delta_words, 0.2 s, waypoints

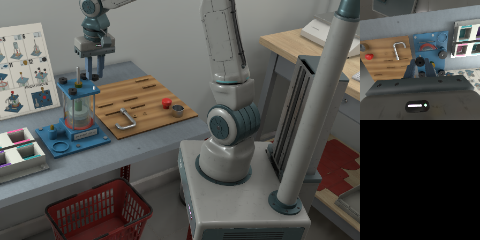R -186 665 1219, 0 100 0, -83 0 -56, 24. Base. Camera 1750, 6 55 83, 99 -12 0

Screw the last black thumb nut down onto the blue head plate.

R down 22 close 5 B500500500
